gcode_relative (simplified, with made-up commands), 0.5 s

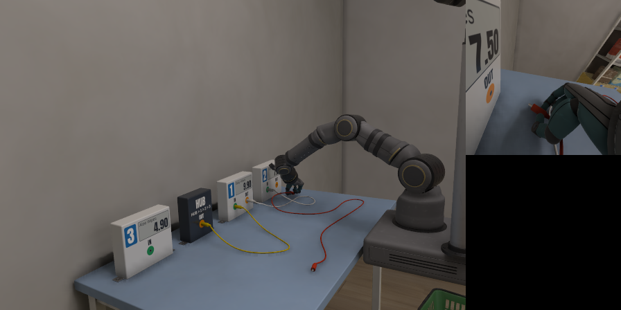R 586 -219 12, 38 -21 -90, -49 -87 0, 2, tips 15 28 90, 15 47 92, 6 38 53. Base. Camera -98 1203 489, 56 -81 -18, -83 -56 -5

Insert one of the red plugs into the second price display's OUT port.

G91 G1 X13.8 Y-3.2 Z33.5 A4.2 B-1.5 C15.2 S0.0
M100 (thumb) 0.0 -1.0 0.5
M100 (index) -0.2 1.0 0.5
